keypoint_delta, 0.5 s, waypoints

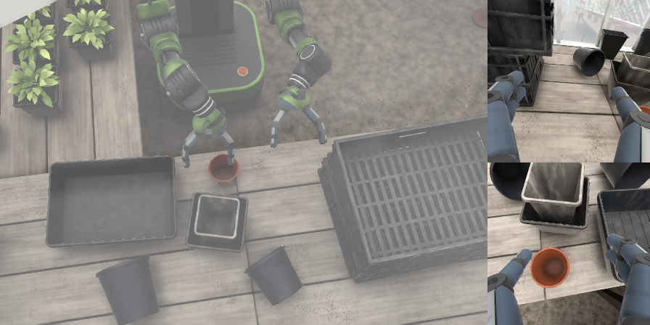R -50 1308 507, -2 75 -66, -99 -8 -6, 104, tips 0 -61 146, 12 60 147, -12 60 147. L 199 1296 566, 10 27 -96, -99 -2 -11, 122, tips 0 70 146, 12 -69 147, -12 -69 147. Camera 1480, 3 93 36, 100 -4 0

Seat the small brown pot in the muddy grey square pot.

R536558539521460471515455450t500500500i500501500m500501500 L504501501499500498507500502t500501500i500500500m500500500
